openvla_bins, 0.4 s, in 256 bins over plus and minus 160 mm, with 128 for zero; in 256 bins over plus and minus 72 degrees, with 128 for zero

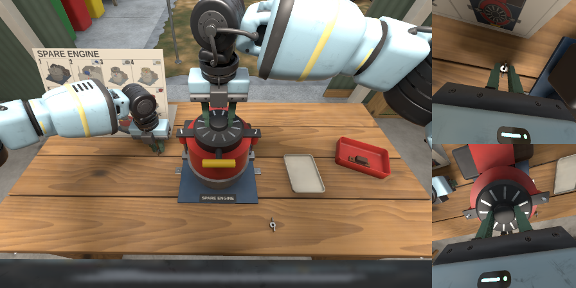R 6 -55 438, 1 62 79, 100 0 -1, 43. L -202 15 653, 0 62 79, 100 1 -1, 18. Base. Head 0 52. Camera 546, 0 -62 -79

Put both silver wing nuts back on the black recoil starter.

128 128 129 128 128 128 134 128 128 128 128 129 129 0 128 128 128 128 128
